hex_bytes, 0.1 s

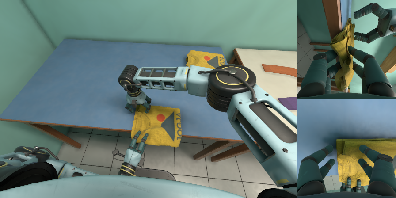R -44 551 316, 11 99 -1, 99 -11 -10, 57, tips 19 -37 131, 19 36 131, -19 37 131, -19 -37 131. L -27 581 184, 36 9 93, 3 -100 9, 1, tips 19 6 131, 19 -12 132, -19 -11 131, -19 10 131. Base. Head 6 56. Camera 590, 0 83 56, 100 0 0

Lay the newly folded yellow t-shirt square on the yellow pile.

8037F782E8117FE8007BD800800800800800800800800800800800800800800800800800800FFF800800800800800800800800800800800800800800800800800
